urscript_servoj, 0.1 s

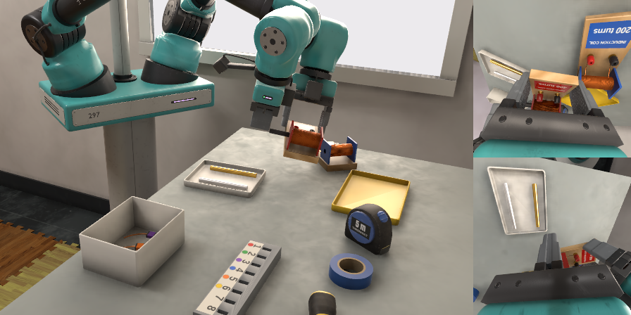R joints -20 66 53 -10 84 -22, 732 -16 120, -30 3 -95, -71 66 24, 0. L joints -11 50 86 -4 37 -25, 720 109 87, 13 -32 -94, 62 76 -17, 69. Camera 1464 -578 450, -75 52 -41, 56 83 3
servoj([-0.3522, 1.1510, 0.9256, -0.1805, 1.4714, -0.3849]) # right
rq_move(255) # right
servoj([-0.1888, 0.8679, 1.5044, -0.0784, 0.6487, -0.4301]) # left
rq_move(67) # left

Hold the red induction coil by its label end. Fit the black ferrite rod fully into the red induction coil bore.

servoj([-0.3506, 1.0998, 0.9652, -0.1942, 1.4589, -0.3875]) # right
rq_move(146) # right
servoj([-0.1800, 0.8574, 1.5097, -0.0095, 0.6688, -0.5131]) # left
rq_move(100) # left
